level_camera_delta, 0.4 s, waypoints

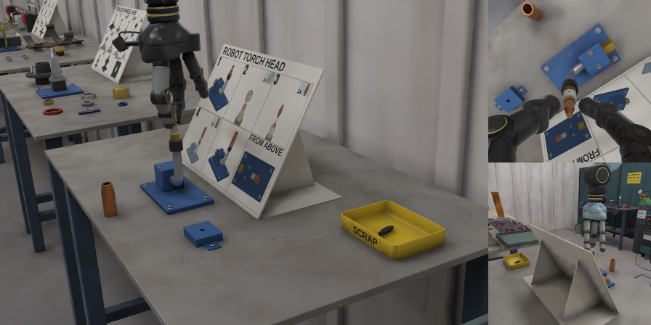R -155 301 1144, 0 100 -1, 20 1 98, 21, tips 0 -23 176, 30 125 157, 0 21 178, -30 124 157. Camera 486, -2 34 94, 100 5 0

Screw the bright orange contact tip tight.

R500500500501411500501t500500500i500500500m500501500r500500500
